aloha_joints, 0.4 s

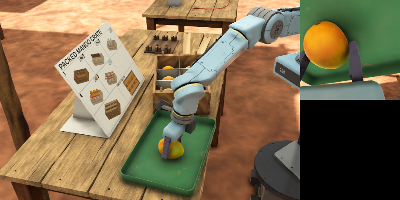R joints -16 73 0 43 -25 67 -127, 765 178 40, 13 -7 -99, -79 -62 -6, 72. Torso joints 531. Camera 1093 902 708, -27 -80 -54, -94 35 -4
[-0.276, 1.282, -0.005, 0.757, -0.437, 1.171, -2.218, 1.00, 0.531]

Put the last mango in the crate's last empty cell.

[-0.297, 1.332, -0.037, 0.637, -0.486, 1.318, -2.268, 1.00, 0.531]
